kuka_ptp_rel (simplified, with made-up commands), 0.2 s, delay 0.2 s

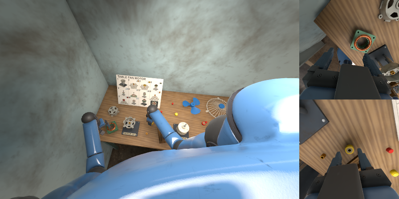R joints -9 -1 84 1 -83 -32, 416 -163 847, 0 1 -100, 65 -76 -1, 52. L joints 2 4 92 0 -96 12, 461 228 924, 0 0 -100, 24 -97 0, 94. Torso joints 845. Base. Camera 95 -25 1757, 50 -19 -84, -35 -94 0

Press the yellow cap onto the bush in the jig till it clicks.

R: PTP_REL {A1 -0.22, A2 1.00, A3 -3.78, A4 -0.44, A5 2.50, A6 0.78}
R: GRIP(11.7)
